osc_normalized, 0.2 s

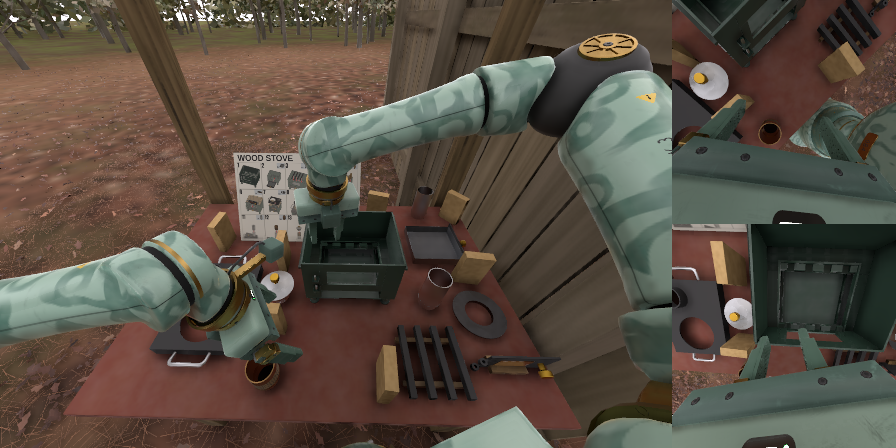R 499 -103 249, 12 2 -99, -5 -100 -3, 40. L 351 18 221, 9 -37 -92, -97 -25 1, 102. Base. Head -17 43. Camera 170 -25 598, 70 -22 -68, -30 -96 0

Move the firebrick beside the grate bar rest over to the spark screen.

[-0.023, -0.296, 0.056, 0.009, -0.067, 0.168, 0.27, -0.116, -0.239, -0.079, -0.022, -0.002, -0.228, -0.80, 0.000, 0.000, 0.000, 0.000, 0.000]
